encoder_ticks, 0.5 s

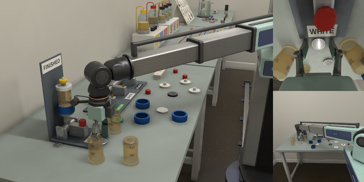R joints 43 86 222 243 0 -86 47, 722 -632 18, 0 0 -100, -100 1 0, 60. Torso joints 605. Base. Camera 1538 -229 560, -88 -30 -38, -32 95 0
2539,3022,222,243,2045,1074,2586,60,605,0,0,2048

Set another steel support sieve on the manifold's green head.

2539,3031,222,242,2045,1066,2585,35,605,0,0,2048
